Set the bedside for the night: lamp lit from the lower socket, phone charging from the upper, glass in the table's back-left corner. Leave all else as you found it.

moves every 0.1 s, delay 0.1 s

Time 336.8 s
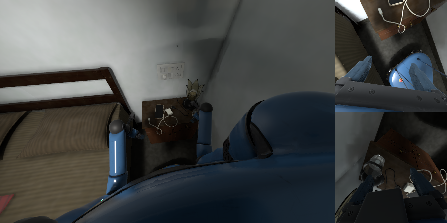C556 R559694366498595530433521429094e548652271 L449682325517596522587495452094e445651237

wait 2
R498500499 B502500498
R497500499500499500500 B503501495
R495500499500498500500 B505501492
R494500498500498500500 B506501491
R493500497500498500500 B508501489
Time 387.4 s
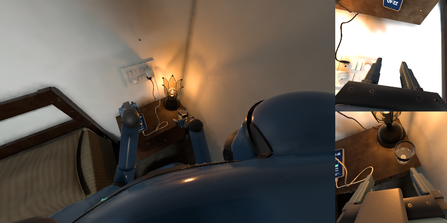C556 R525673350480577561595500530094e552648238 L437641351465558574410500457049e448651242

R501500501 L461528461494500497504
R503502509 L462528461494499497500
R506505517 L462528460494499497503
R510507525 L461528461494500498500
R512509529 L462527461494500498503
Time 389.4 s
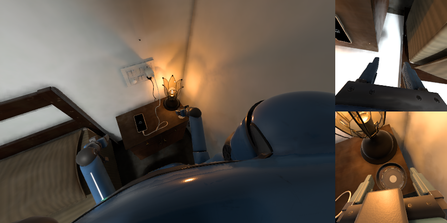C556 R532689378482577561596500529094e547652263 L399668313471574560410500457059e454650213

R498516505
R499513504
R500507502
hold
hold
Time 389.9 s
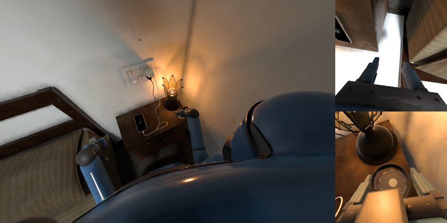C556 R531694380481577561596500529094e547652264 L399668313471574560410500457059e454650213

R500499500500500500468
hold
hold
hold
hold
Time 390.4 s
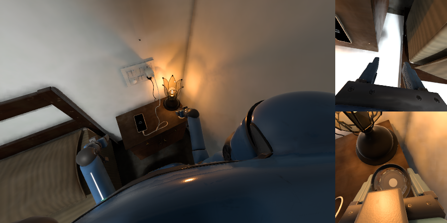C556 R531694380481577561596500529081e547652265 L399668313471574560410500457059e454650213

hold
hold
hold
R501490498
R502479494
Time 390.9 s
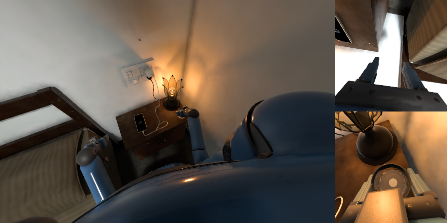C556 R531693380481577561596500529080e547652264 L399668313471574560410500457059e454650213

R500473486
R496472477501499500500
R490479465501497501500
R485487456500496501500
R483492453500496500500
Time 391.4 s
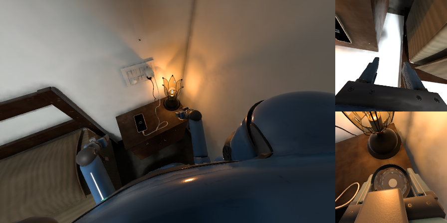C556 R528681365479577561595500532080e548651251 L399668313471574560410500457059e454650213

R481494452500496500500
R476495453500496500500
R471495455500495500500
R465495459500493501500
R460496462500492501500
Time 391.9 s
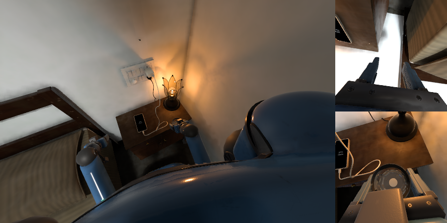C556 R513678340474577559591500541080e561645234 L399668313471574560410500457059e454650213

R455498467500492500500
R450499472500492500500
R446500477499491501500
R444501482499490501500
R443501491500491500500
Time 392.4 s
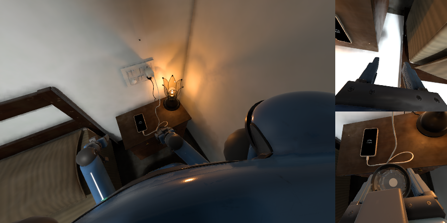C556 R486678326465577554584500554080e570647248 L399668313471574560410500457059e454650213

R443501500500491500500
R444502510500492500500
R447502518499493500500
R450502526499493501500
R452502531500494501500
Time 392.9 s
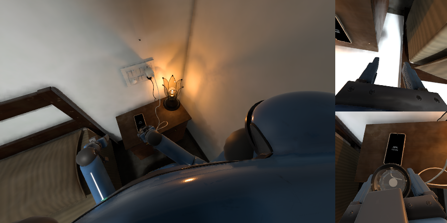C556 R456680333458577548575500566080e548652264 L399668313471574560410500457059e454650213

R454502533501494500500
R455502534500494500500
R455502535500495500500
R455502535500495500500
R455502534500494501500
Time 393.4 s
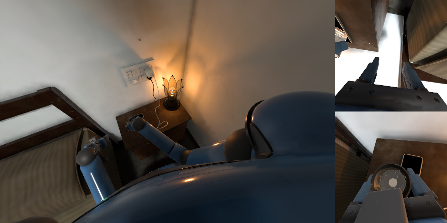C556 R431683351453577544568500573080e524648281 L399668313471574560410500457059e454650213

R456502534500494501500
R457502534501495500500
R459502532501495500500
R468507525500496500500
R478513518
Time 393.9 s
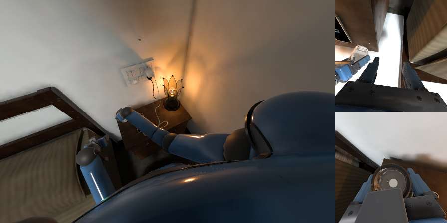C556 R409686368449577539561500579080e503634297 L399668313471574560410500457059e455650213

R488517510500499500500
R496517505
R500513502
R500508501
R500504500
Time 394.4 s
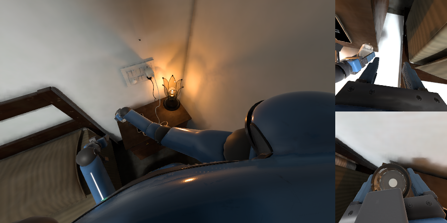C556 R406694371449577539560500580080e498628302 L399668313471574560410500457059e454650213

hold
hold
hold
R500502500500500500514
hold
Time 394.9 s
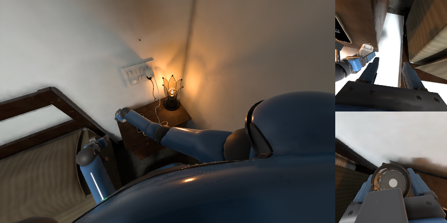C556 R406694371449576539560500580080e498628302 L399668313471574560410500457059e454650213

hold
hold
hold
hold
R501497500
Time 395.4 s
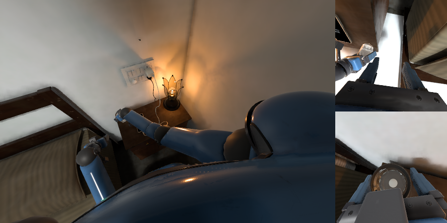C556 R406695371449577539560500580094e498628302 L399668313471574560410500457059e454650213

R504490498
R507483495
R510478492
R513475490
R519474486
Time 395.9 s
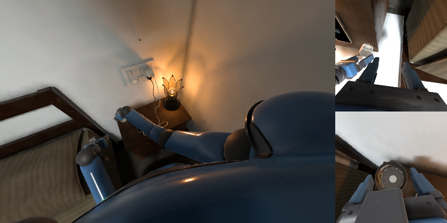C556 R410685368449576539560500580094e504635297 L399668313471574560410500457059e454650213

R525474482
R530476478
R533477475
R533479475
R530481478
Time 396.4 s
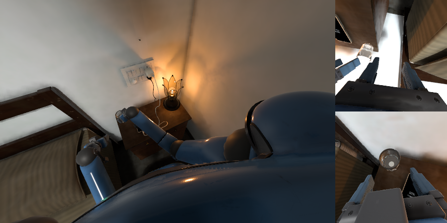C556 R427672356449576539560500580094e519645286 L399668313471574560410500457059e454650213

R523486483
R515491489
R507495494
R502499498
R500500500
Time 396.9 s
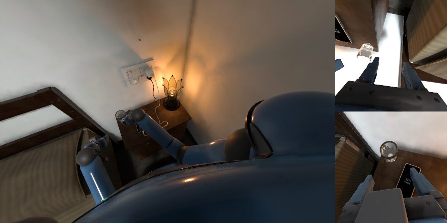C556 R434667350449576539560500580094e525648282 L399668313471574560410500457059e454650213

hold
hold
hold
hold
hold
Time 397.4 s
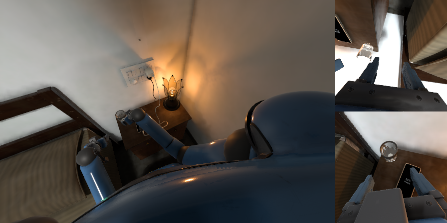C556 R434667350449577539560500580094e525647282 L399668313471574560410500457059e454650213

hold
hold
hold
hold
hold
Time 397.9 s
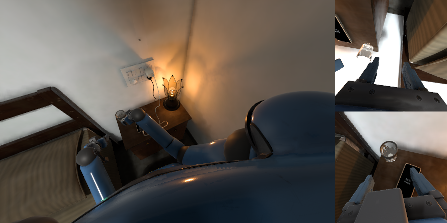C556 R434667350449577539560500580094e525647282 L399668313471574560410500457059e454650213

hold
hold
hold
hold
hold
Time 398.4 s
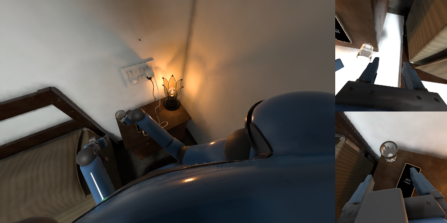C556 R434667350449577539560500580094e525647282 L399668313471574560410500457059e454650213

done
